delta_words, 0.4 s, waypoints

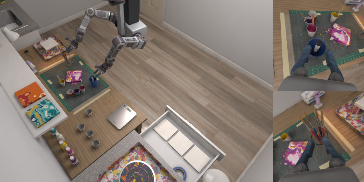R -693 1334 1533, -74 62 -27, -35 0 94, 21. L -388 1379 1245, -76 62 -22, -28 0 96, 38. Base. Camera 1529, 0 80 61, 100 0 0

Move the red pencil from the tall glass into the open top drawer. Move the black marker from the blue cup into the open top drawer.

R left 34 down 28 near 13 tipaway 0 L left 34 down 28 near 11 tipaway 0 B500500500
